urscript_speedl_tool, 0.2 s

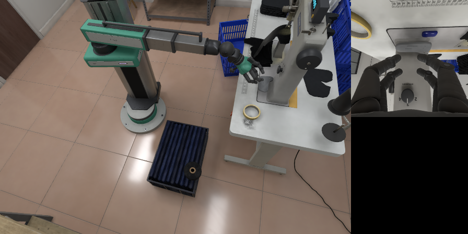R 349 864 709, 73 64 -23, 29 1 96, 34, tips 18 -25 147, 18 24 146, -18 24 146, -18 -25 146. Camera 1745, -10 86 49, 99 12 0

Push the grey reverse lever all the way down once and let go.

speedl(in_tool([0.056, 0.001, 0.045, 0.00, 0.00, 0.00]), a=5)
rq_move(187)
set_thumb([0.000, 0.000, 0.000])
set_index([0.000, 0.000, 0.000])
set_middle([0.000, 0.000, 0.000])
set_ring([0.000, 0.000, 0.000])
